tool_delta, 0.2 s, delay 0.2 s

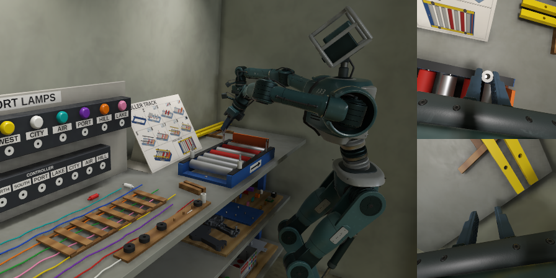R 202 394 2192, 0 100 0, -56 0 83, 30. L 93 413 1712, -45 86 26, 50 0 87, 17. Base. Camera 1365, 1 27 96, 100 -4 0

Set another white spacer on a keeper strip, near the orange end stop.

L497500505500500500491 B500500500
